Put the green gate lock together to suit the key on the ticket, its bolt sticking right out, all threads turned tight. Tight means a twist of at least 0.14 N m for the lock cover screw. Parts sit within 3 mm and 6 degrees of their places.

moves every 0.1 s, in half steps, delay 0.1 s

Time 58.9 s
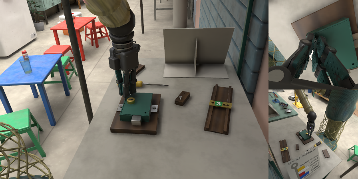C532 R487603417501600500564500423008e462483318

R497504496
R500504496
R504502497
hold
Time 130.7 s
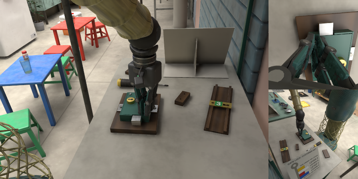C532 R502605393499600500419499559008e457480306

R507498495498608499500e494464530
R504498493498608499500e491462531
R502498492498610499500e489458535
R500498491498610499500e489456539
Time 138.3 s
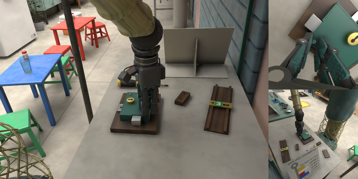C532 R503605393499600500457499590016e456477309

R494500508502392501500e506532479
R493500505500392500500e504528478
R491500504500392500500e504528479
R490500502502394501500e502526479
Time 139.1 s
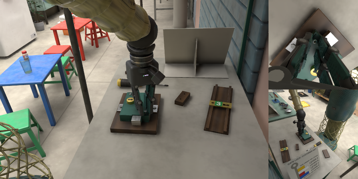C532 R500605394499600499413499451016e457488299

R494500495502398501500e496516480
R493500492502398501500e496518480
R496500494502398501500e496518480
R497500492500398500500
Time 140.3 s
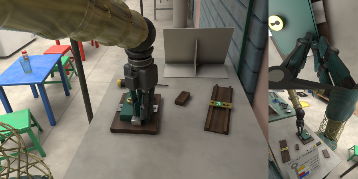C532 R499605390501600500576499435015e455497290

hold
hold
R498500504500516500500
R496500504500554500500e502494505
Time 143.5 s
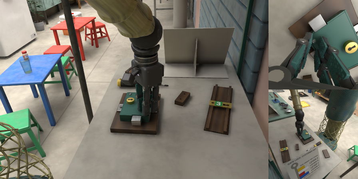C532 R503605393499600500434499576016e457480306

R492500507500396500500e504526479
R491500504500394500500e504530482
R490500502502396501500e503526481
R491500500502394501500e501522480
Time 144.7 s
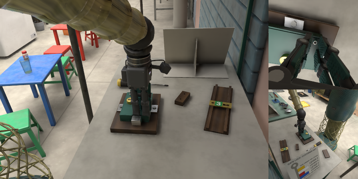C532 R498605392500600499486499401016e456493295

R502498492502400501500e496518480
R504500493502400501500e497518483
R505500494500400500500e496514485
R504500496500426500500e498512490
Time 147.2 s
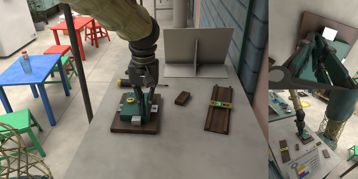C532 R501605394499600499403499525008e457485302

R507498499500606500500e496472518
R506498496498608499500
R506498496498608499500e494468521
R504498496498608499500
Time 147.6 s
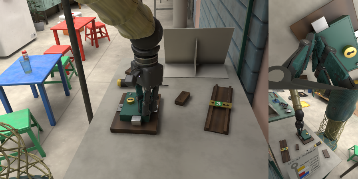C532 R503605392499600501461499592008e456478307

R502498496499592497500e494470521
R501498498499552497500
R501498503500516500500
hold
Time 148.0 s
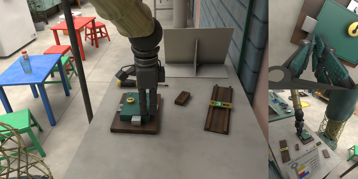C532 R503605391500600500503500600008e455474310

hold
R499498506501456498510
R499498511502410501508e506528479
R496498512502392501500e508538475
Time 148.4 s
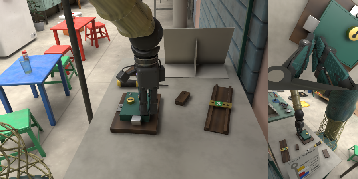C532 R503604393499600500470500595015e456476308

R495502506502394501500e505534476
R493500505502394501500e504530478
R492500507502394501500e504528479
R491500504501394498500e503526481
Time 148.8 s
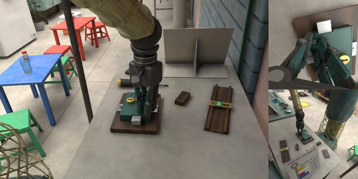C532 R502605394499600500415499553016e457482305

R490500502501396498500e501522480
R491500500502396501500e501522480
R491500500502394501500e500522482
R492500498500394500500e500522482
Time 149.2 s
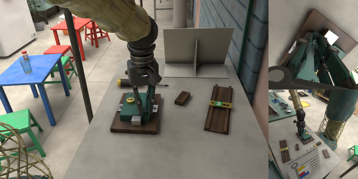C532 R500605394499600500403499476016e457487300

R493500496500396500500e498518481
R495500493500398500500e498518481
R494500495502398501500e496518480
R495500493502400501500e495516482
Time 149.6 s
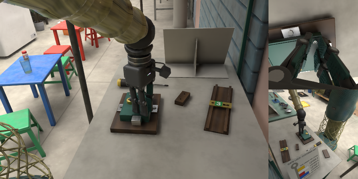C532 R499605393500600499449499414016e457492296

R498500490500400500500e495516482
R502498492500400500500e497516483
R501500494502400501500e497518483
R504500493502400501500
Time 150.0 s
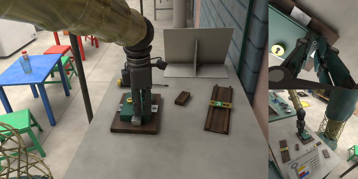C532 R499605391501600499524499403016e456495293

R504500493500400500500e497514487
R504498496500426500500
R501500498500466500484
hold
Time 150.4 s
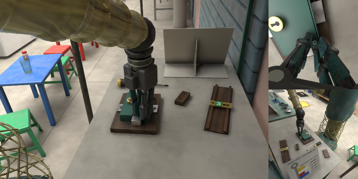C532 R499605390501600500576499435015e455498290

R499500502
hold
hold
R498500504500528500500
R496500507500568500500e503494508
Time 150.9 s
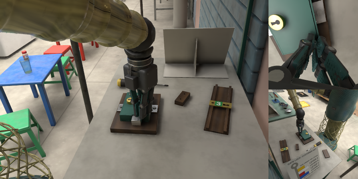C532 R499605390501600500576499435007e455498290

R496500509500592500500e504494511
R496500509500600500500e503486513
R497500510500600500500e504486515
R499500511498600499500e505486518
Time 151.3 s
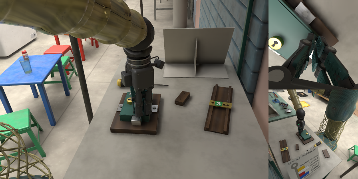C532 R498605391501600500523499403007e456496292

R501500512498600499500e505484518
R502500510500600500500e503484517
R504500511500600500500e503484517
R504500509500604500500e503484517
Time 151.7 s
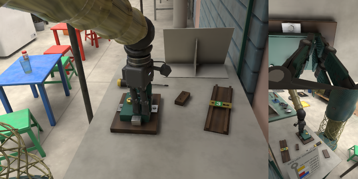C532 R499605393500600499441499419007e457491297

R507500508500604500500e502480519
R508500506498604499500e502480519
R508500506498606499500e501482516
R509500504499606497500e499480515
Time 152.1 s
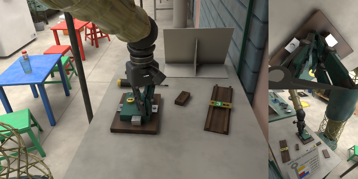C532 R500605394499600499401499486007e457487301

R508500502499606497500e498476517
R509500500500606500500e497474519
R507500499500604500500e496472518
R506500496498606499500e495472520
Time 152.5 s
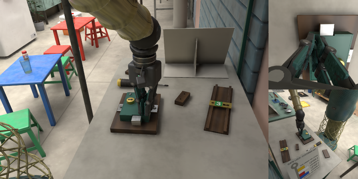C532 R502605394499600500415499553008e457483303

R504500496498606499500e494468521
R503500495498606499500e494468521
R500500496498592499500
R499500497500552500500
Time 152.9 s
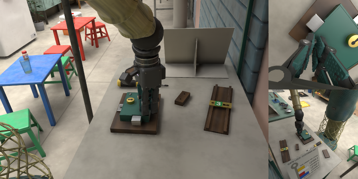C532 R503605392499600501480499598008e456477308

hold
R498498504500502500500
hold
hold
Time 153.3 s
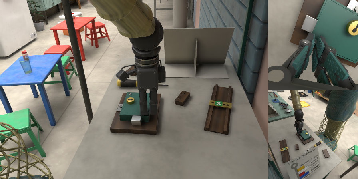C532 R504605391500600501503499600008e455474310

R496498507500454500510e505520485
R496498512502410501508e508534475
R496500509502396501500e507536477
R495502506502394501500e506534479
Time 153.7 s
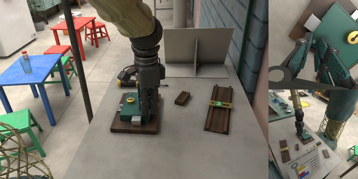C532 R503605393499600501461499592016e456479306

R494500508502394501500e505530480
R493500505500396500500e504528482
R491500504500396500500e504526484
R490500502502394501500e502522483
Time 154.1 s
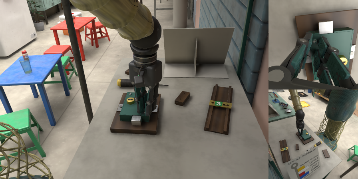C532 R502605394499600500411499545016e457484303

R491498500502394501500e499520479
R490498497500394500500e499522479
R490500497500396500500e498520481
R493500496502394501500e498518481
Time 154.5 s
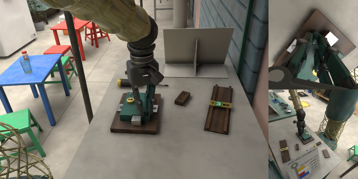C532 R500605394499600499406499466016e457489299

R494500495502398501500e496514480
R495500493502398501500e496516480
R497502492502400501500e496520480
R499500493500400500500
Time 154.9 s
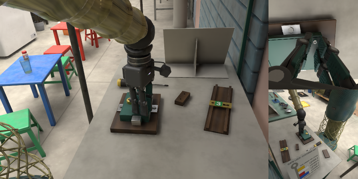C532 R498605393500600499467499406016e456494294

R499500493500400500500e496514485
R501498494502400501500
R504500493502400501500e497518483
R505500494503400499500e496516485
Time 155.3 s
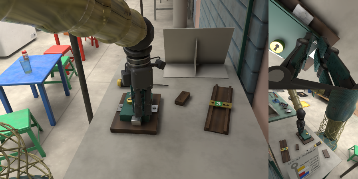C532 R498605391500600499533499405016e456496292

R503502495500426500500e498512490
R501500498500468500484
hold
hold
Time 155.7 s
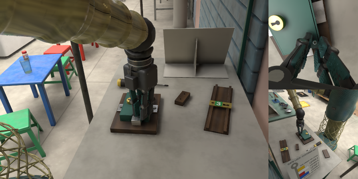C532 R499605390501600500576500435009e455499289

hold
hold
R498500504500526500500
R495500506498568499500e504492511
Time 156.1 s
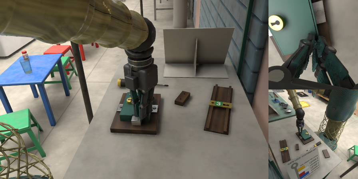C532 R499605390501600500574500433008e455499289

R494500508498594499500e503488513
R496500509500598500500e502482514
R497500510500600500500e504484515
R497500510500602500500e504486515
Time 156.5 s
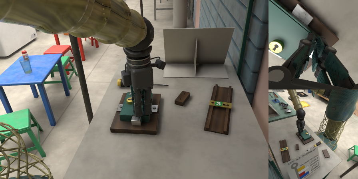C532 R499605391501600499505499400008e456495293

R499500511500602500500e504486515
R501500512500602500500e505486518
R502500510500600500500e503482517
R504500509500604500500e503484517
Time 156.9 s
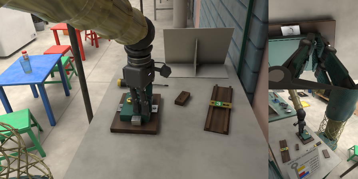C532 R499605393500600499442499419008e457493296

R504500509500606500500e504486520
R507500508500604500500e502482519
R508498506500606500500e500478518
R509498504498608499500e500478518
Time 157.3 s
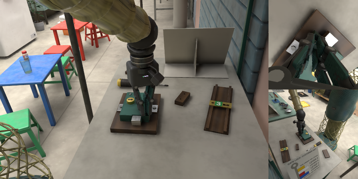C532 R500605394499600500401499485008e457489299

R508498502498606499500e499476520
R508498502499606497500e497474519
R507498499499606497500e496474516
R508498497500608500500
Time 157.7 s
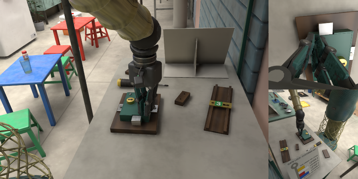C532 R502605393499600500421500561008e457484303

R506498496500608500500e494468521
R504498496498606499500e494468521
R504498497498592499500
R503498499498554499500
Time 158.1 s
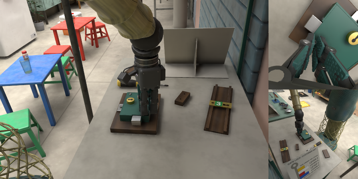C532 R503605392499600501495499600007e456476308

hold
hold
R501498507503456499510e504520484
R499498511503410499508e506534474
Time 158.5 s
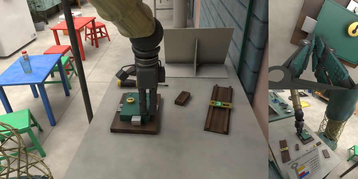C532 R503605392499600500498500600008e456475309

R498498513503394499500e506534479
R496500509500396500500e505530480
R492500507502394501500e505530480
R491500504502394501500e503526481
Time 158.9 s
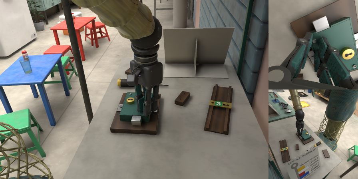C532 R503605394499600500428500569016e457482305

R492500503502394501500e502524483
R490500502500394500500e502524483
R491498500501396498500e500522482
R492500498502396501500e500520482
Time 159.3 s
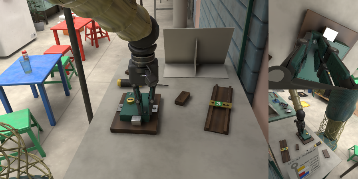C532 R500605394500600499401500486016e457488300

R492500498502394501500e500520482
R493500496502396501500e498518481
R494500495500396500500e497518483
R495500493500398500500e497518483
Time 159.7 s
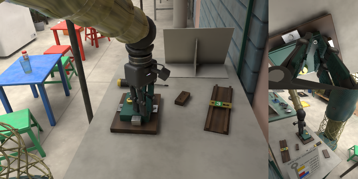C532 R499605393500600499442499419016e457493296

R495500493502400501500e495514482
R497498492502400501500e495514482
R500500491500400500500
R502500492500398500500e496514485
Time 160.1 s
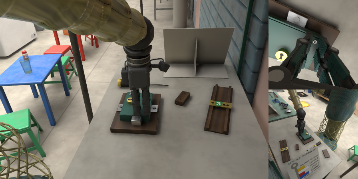C532 R498605391501600499514499401016e456495293

R504500493502398501500e497522483
R505500494502400501500e498520486
R504500496502426501500
R500500500500466500484
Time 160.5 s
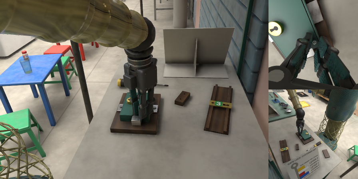C532 R499605390501600500571499429016e455499290

R499500502
hold
hold
hold
R496500503500528500500
